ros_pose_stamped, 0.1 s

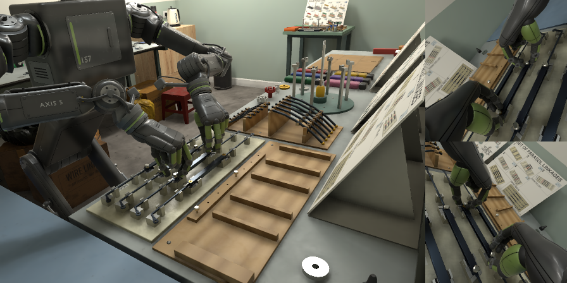R 476 -140 41, 4 3 -100, 86 50 5, 16, tips 15 32 125, 24 62 126, 6 63 126, -10 40 59, -22 40 54. L 475 9 40, 4 -2 -100, -87 50 -5, 12, tips 15 -33 125, 24 -58 125, 6 -62 126, -10 -42 56, -22 -42 50. Base. Camera 934 -618 420, -52 74 -43, 83 56 -6
right_pose: {position: {x: 0.4756, y: -0.1398, z: 0.0408}, orientation: {x: 0.500, y: 0.866, z: 0.022, w: 0.009}}
right_gripper: {position: 0.0155}
right_thumb: {thumb_x: 0.0146, thumb_y: 0.0315, thumb_z: 0.1248}
right_index: {index_x: 0.0240, index_y: 0.0616, index_z: 0.1256}
right_middle: {middle_x: 0.0057, middle_y: 0.0626, middle_z: 0.1255}
right_ring: {ring_x: -0.0099, ring_y: 0.0399, ring_z: 0.0593}
right_little: {little_x: -0.0218, little_y: 0.0403, little_z: 0.0543}
left_pose: {position: {x: 0.4746, y: 0.0093, z: 0.0397}, orientation: {x: -0.501, y: 0.865, z: -0.020, w: 0.011}}
left_gripper: {position: 0.0121}
left_thumb: {thumb_x: 0.0150, thumb_y: -0.0330, thumb_z: 0.1245}
left_index: {index_x: 0.0240, index_y: -0.0581, index_z: 0.1250}
left_middle: {middle_x: 0.0059, middle_y: -0.0620, middle_z: 0.1255}
left_ring: {ring_x: -0.0098, ring_y: -0.0424, ring_z: 0.0564}
left_little: {little_x: -0.0221, little_y: -0.0420, little_z: 0.0505}
base: {forward: 0.0000, left: 0.0000, turn_left: 0.000}

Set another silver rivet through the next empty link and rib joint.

right_pose: {position: {x: 0.4761, y: -0.1390, z: 0.0436}, orientation: {x: 0.500, y: 0.866, z: 0.022, w: 0.008}}
right_gripper: {position: 0.0148}
right_thumb: {thumb_x: 0.0146, thumb_y: 0.0325, thumb_z: 0.1248}
right_index: {index_x: 0.0241, index_y: 0.0618, index_z: 0.1258}
right_middle: {middle_x: 0.0067, middle_y: 0.0616, middle_z: 0.1255}
right_ring: {ring_x: -0.0102, ring_y: 0.0399, ring_z: 0.0616}
right_little: {little_x: -0.0211, little_y: 0.0389, little_z: 0.0583}
left_pose: {position: {x: 0.4746, y: 0.0092, z: 0.0426}, orientation: {x: -0.501, y: 0.865, z: -0.019, w: 0.012}}
left_gripper: {position: 0.0133}
left_thumb: {thumb_x: 0.0151, thumb_y: -0.0323, thumb_z: 0.1247}
left_index: {index_x: 0.0240, index_y: -0.0611, index_z: 0.1260}
left_middle: {middle_x: 0.0059, middle_y: -0.0606, middle_z: 0.1255}
left_ring: {ring_x: -0.0099, ring_y: -0.0417, ring_z: 0.0567}
left_little: {little_x: -0.0218, little_y: -0.0421, little_z: 0.0503}
